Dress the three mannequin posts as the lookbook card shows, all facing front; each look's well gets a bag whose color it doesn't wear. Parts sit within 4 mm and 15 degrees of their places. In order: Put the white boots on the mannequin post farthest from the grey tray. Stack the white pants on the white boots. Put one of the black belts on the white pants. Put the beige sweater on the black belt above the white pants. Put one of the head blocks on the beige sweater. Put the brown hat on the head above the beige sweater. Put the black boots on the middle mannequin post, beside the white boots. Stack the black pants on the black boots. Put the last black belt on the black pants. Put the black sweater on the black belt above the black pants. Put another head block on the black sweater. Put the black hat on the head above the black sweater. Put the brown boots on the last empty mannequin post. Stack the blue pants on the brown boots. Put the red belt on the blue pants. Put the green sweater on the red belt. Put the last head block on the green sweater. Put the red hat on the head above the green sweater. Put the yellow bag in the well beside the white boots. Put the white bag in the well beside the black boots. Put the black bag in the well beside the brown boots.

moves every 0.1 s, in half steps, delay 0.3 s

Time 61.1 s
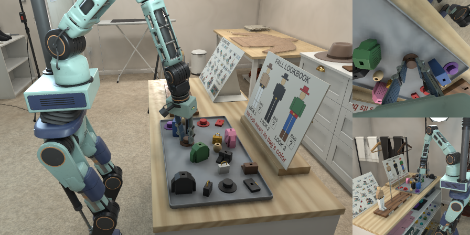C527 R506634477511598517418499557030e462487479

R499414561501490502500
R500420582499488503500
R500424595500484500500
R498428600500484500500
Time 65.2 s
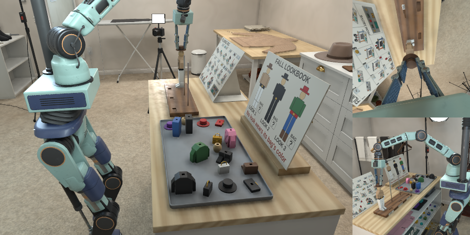C527 R505579628494598520403499476030e451494550

R500500500
hold
hold
R500484500
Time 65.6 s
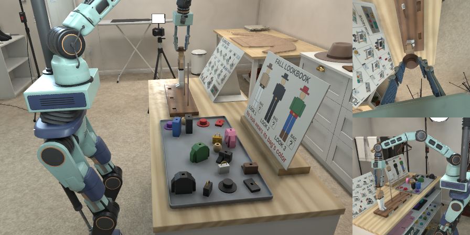C527 R505580627494598520403499476044e451494550

R501470497500500500508
R503462489499496498500
R504466473497490499500
R508478449496482499500
R514490423493472498500
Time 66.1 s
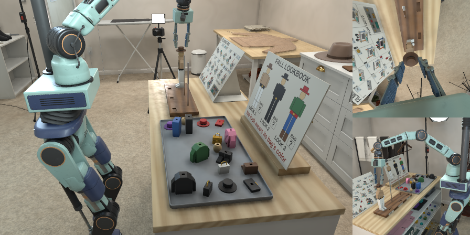C527 R505575627494598520403499475053e450492549

R519500401491464497500
R519500388488460496500
R523500379487458494500
R523500379489456493500
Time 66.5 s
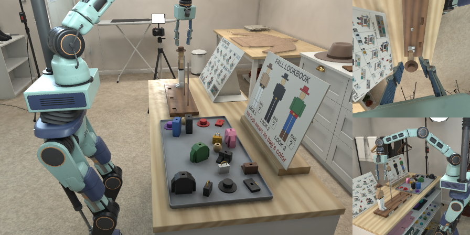C527 R508572614493599515408500460052e450489544

R523502379489456491500
R523500380491456491500
R523500379491456491500
R521502381491458491500
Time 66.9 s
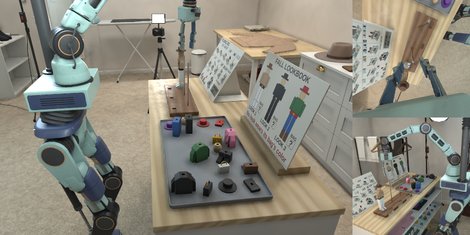C527 R512572588494600506426499433052e449481533

R523514385492458490500
R521526392494460489500
R521538392494462489500
R520546390494460489500e496490451
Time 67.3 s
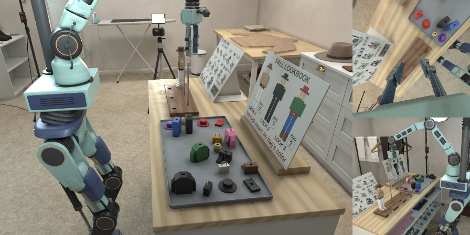C527 R517572562501600499451500413052e445474522

R522548389496460489500
R522548389498460488500
R521546392498460488500
R521548392498460488500
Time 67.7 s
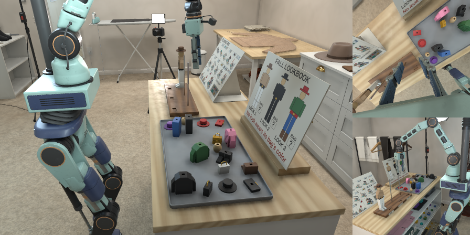C527 R522582535511599498483500401052e443470508

R521548392501460489500
R520548390501460489500
R521548392503462489500
R521550392503460489500
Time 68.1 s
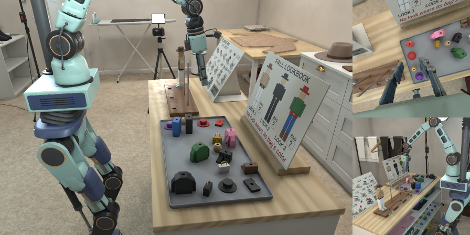C527 R526592515518598502510500400052e444470500

R522548389504460488500
R521546392504460488500
R521548392505460490500
R521550392505462490500
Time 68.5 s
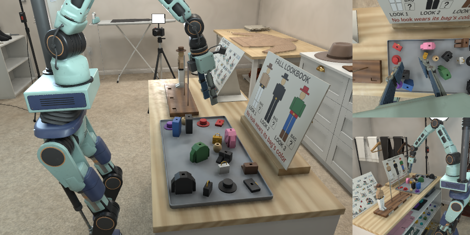C527 R530602491524596511539501408052e448474482

R520552390507462489500
R518552395508462491500e490602381
R516554410506466492500e494600407
R514552430506474494500
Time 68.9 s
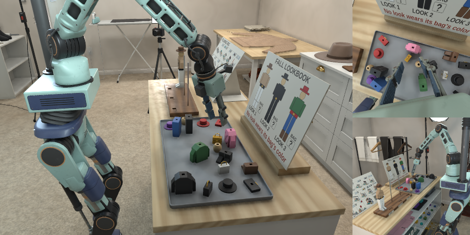C527 R535614465526593525567501426052e450493449

R508542455503484497500
R504532473501490497500
R501516491
R499506498
